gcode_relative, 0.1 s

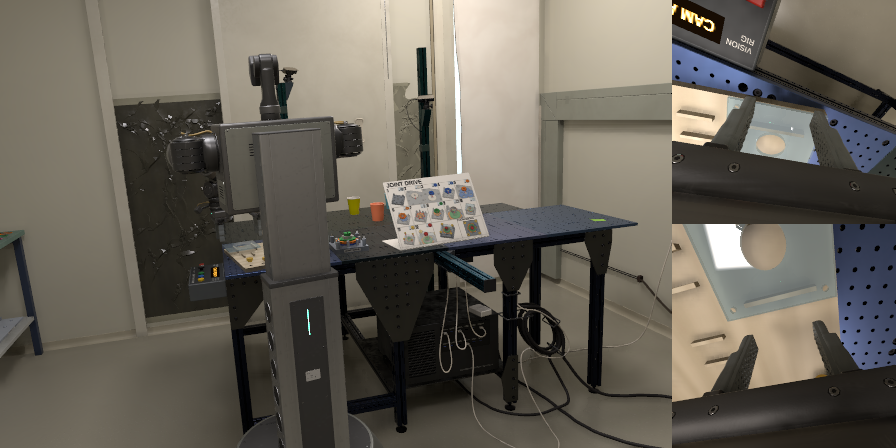R 642 -51 84, 0 0 -100, 100 4 0, 60. L 636 117 85, 0 0 -100, 100 4 0, 60. Base. Camera -1632 426 574, 92 -34 -20, -36 -93 -7

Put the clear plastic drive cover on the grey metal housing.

T1 G91 G1 X0.0 Y0.2 Z-4.1
T2 G91 G1 X-0.3 Y-0.1 Z-3.7
